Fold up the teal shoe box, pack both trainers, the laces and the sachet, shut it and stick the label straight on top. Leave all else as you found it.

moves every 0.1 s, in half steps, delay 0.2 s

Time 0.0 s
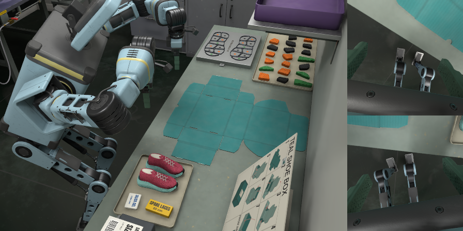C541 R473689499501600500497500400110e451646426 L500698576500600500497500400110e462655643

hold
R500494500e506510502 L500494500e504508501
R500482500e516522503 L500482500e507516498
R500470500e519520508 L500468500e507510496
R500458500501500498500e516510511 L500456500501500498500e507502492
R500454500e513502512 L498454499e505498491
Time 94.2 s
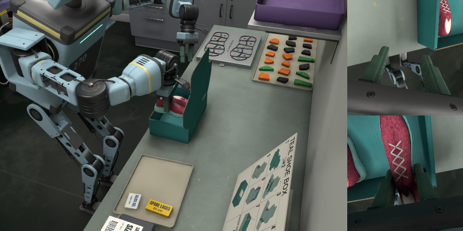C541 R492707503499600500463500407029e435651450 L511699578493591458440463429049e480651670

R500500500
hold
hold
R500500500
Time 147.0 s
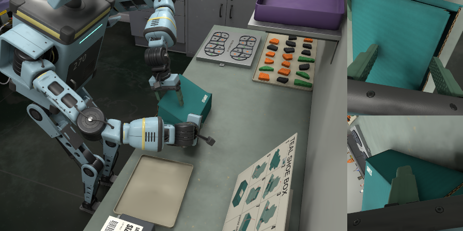C541 R522722493532554578479584450000e428681453 L493708510527596489412529537080e486621584

hold
hold
L500500500499500502530
hold
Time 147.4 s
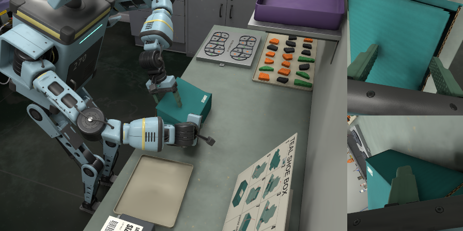C541 R522723493532554578479584450000e428681453 L492710510531594487413533537080e486621584

hold
hold
hold
hold
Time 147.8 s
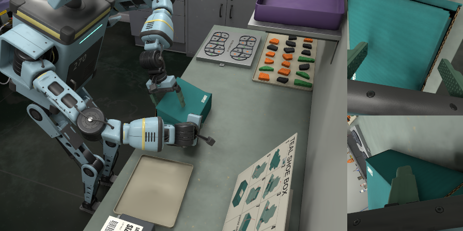C541 R522723493532554578479584450000e428681453 L492710510530595487413533537110e486621584

L498506501502500501500
L493516504501500502500
L488524505502500507500
L486526506504500509500
L486526506506500514500
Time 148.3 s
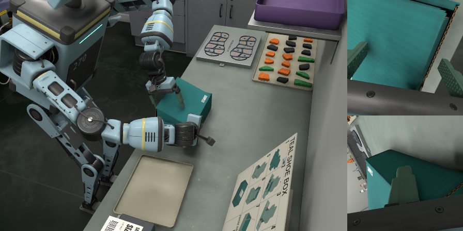C541 R522722493532554578479584450000e428681453 L491713510528595488412530537110e486623584

L488524505510500522500
L491518504509500519500
hold
hold
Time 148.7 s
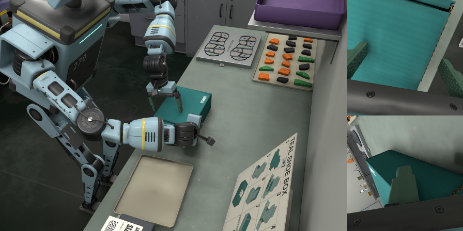C541 R522723493532554578479584450000e428681453 L489717511516598493409518538110e488629584

L498502501501500502500
hold
hold
R484468456 L500468500
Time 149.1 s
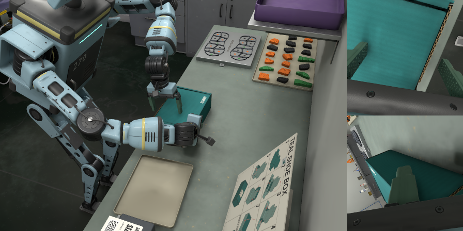C541 R522723493532554578479584450000e428681453 L489717511515599494409516538110e488629584

R469438414496500499510 L499434502501500502495e496460513
R460438407484492491506 L505426510499490502500
R459460427469484485506 L510442522499480502487
R463470441458480479500 L521462535501468504500
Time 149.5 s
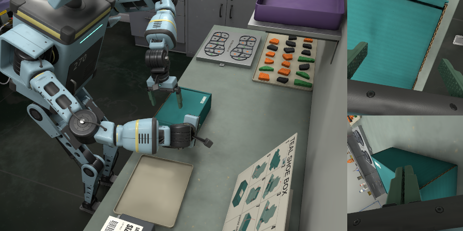C541 R516713479532557575483582445010e422676444 L489706512514599494408515536105e488623587

R468474447454480478504 L528472546500458506491
R468478447454480478500e462462458 L527476550500456506500e505476539
R466480446454478478503e459462461 L527478550501456504491
R464482446452478478500 L527478550501454504500
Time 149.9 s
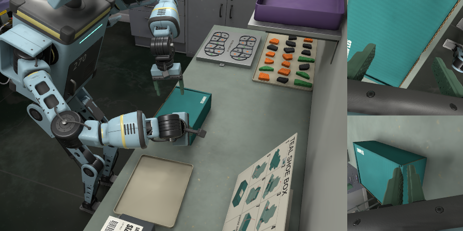C541 R509707466533575558505560420009e414668434 L494699522512599498401512508088e489617595

R464484446452478478503 L527478550500454506491
R464486446454478478500 L529478550500454506500
R464488446454478478500 L532478549501454504491
R464492446455480476500 L532480549501456504500
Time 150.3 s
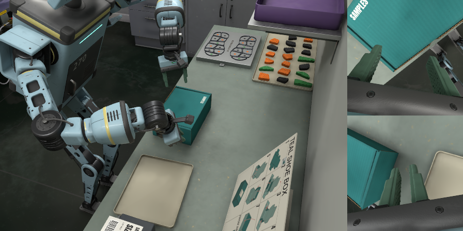C541 R501703454540585534527525407015e403663426 L500694533508600501404508473070e490614605

R462492445455480476506 L532480549500456506492e500488537
R461494447454478478500 L532482547500456506500e498488535
R459496446452478478500 L537484546501454504491e499492533
R459502448452480478500 L538486547501454504500e499494533
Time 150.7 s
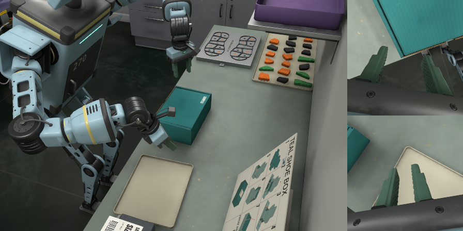C541 R493701442551585511543486411021e389660421 L507690543503600503419504442053e490612614

R456504450454480478505 L539486545500456506491
R456504452455480476500 L540486543500456506500
R454512451455480476503 L541490545501454504491
R456514452455478476500 L541490543501454504500
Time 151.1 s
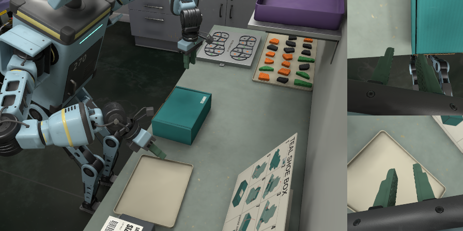C541 R483701430566575491550448431026e372657418 L516687554497600503444501417035e490611621

R455516454454480478503 L538490540501458504500
R459518455456482479500 L524494526501476504500
R467518455458482479500
R474520453466484482500
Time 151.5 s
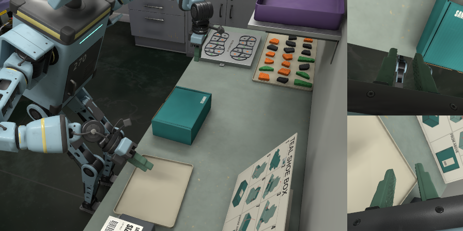C541 R473705420579557479547421462032e356655419 L523685562493600502469500405026e490613626

R480522448473488486500 L499500498501500498500
R484524447476490489500 L500500500
R490518464483492493503 L500500500500500500500
R496508484
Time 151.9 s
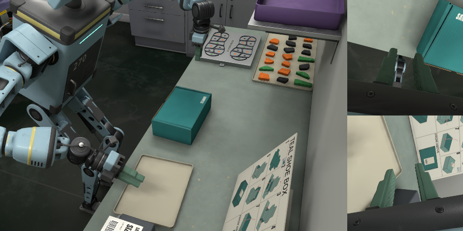C541 R468710409587543476541410486032e351654420 L523685562494600502470500405026e490612626

hold
hold
hold
hold
hold
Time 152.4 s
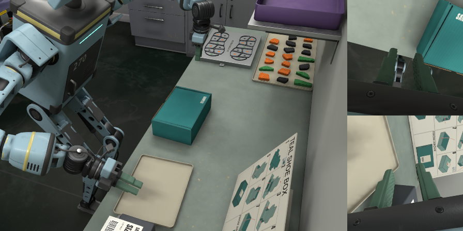C541 R468711407588541477540409489035e350654420 L523685562493600502470500405026e490613626

B498495497
B495487492
B493479487
B491473483
B490470481
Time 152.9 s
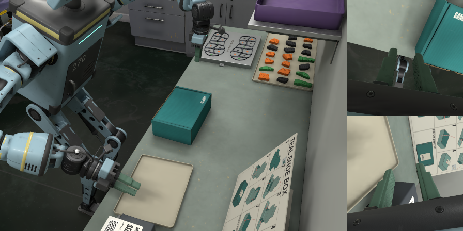C541 R463711404588541475540409489035e344654417 L521685557493600502468500405026e488613620

L500500500 B490470481
B491472483
B492476486
B494482489
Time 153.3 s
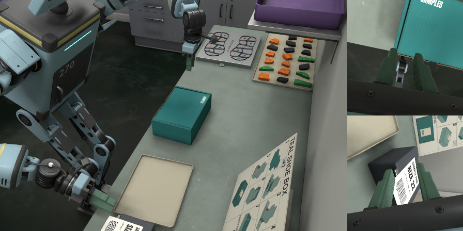C541 R445711388586541470539409487035e326654408 L511685537494600503463500407026e482613603

B496490493
hold
hold
hold
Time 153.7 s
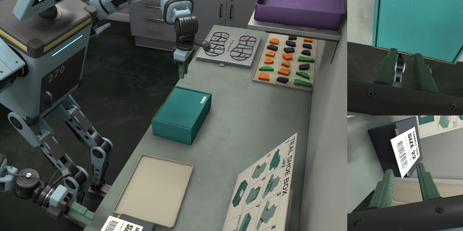C541 R434711380585541468538409485035e319654405 L505684528494600503460500408026e479613596

hold
hold
hold
hold
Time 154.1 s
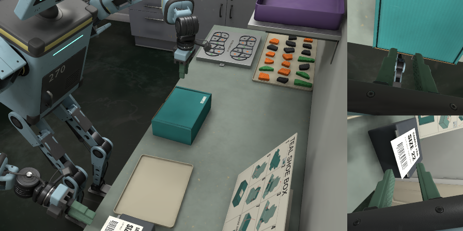C541 R435711381585541468539409485035e319654406 L506685529494600503460500408026e480613596

R506510500496500493497
R513520500494500484500
R515524500494500479500
R521522498490500476500
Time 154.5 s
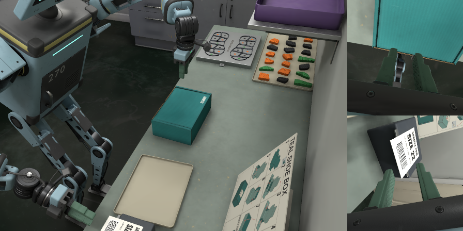C541 R436712381587537467535407487032e321657405 L506685529494600503460500408026e479613596

R526518497491500474500
R529514494494500479500e521554506
R530510490495500488500
R530506490497500495500
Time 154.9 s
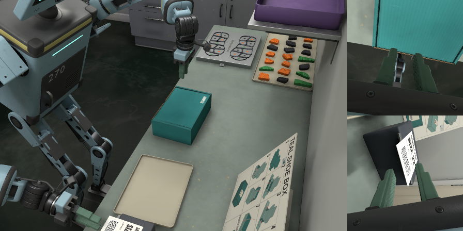C541 R441717380592520466518402493032e325668406 L506685529494600503460500408026e479613596

R528502489
R516504494
hold
hold
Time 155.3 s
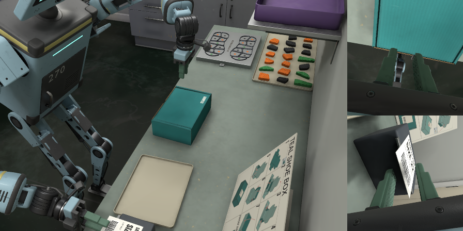C541 R447718378593516466515401495032e329673407 L506685529494600503460500408026e479613596

R500500500500500500468
R500500500
hold
hold
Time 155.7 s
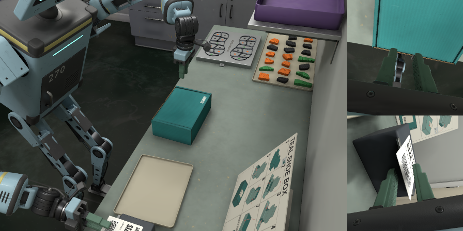C541 R447718378593516465515401495011e329673407 L506685529494600503460500408026e479613596

hold
hold
hold
hold
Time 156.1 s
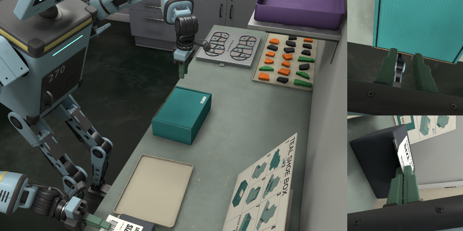C541 R447717378593514465514401495000e329673407 L506685529494600503460500408026e480613596

R505496497505500512500
R510484495510500522500
R516474494510500524500
R519470493506500521500
